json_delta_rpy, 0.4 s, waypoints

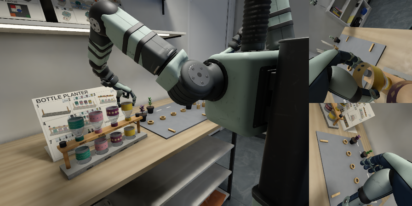R 388 -236 1133, 1 0 -100, 64 76 1, 81, tips 13 -10 103, 18 89 104, 3 90 105, -11 90 102. L 463 303 1001, 1 1 -100, 4 100 1, 52, tips 13 -7 105, 20 -71 105, 5 -72 105, -8 -36 47. Base. Camera -284 471 1218, 88 -38 -28, -41 -91 -5

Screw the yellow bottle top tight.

{"right": {"position": {"x": -0.6, "y": 0.7, "z": 0.3}, "rotation": {"roll": 0.1, "pitch": 0.0, "yaw": 0.0}}, "left": {"position": {"x": 0.0, "y": 0.9, "z": -1.1}, "rotation": {"roll": -0.6, "pitch": -0.1, "yaw": 45.6}, "grip": 0.83, "thumb": {"thumb_x": -1.0, "thumb_y": 6.5, "thumb_z": 0.1}, "index": {"index_x": -0.1, "index_y": -7.8, "index_z": 0.1}, "middle": {"middle_x": 0.0, "middle_y": -7.5, "middle_z": 0.0}, "ring": {"ring_x": 0.0, "ring_y": 1.0, "ring_z": 4.0}}}
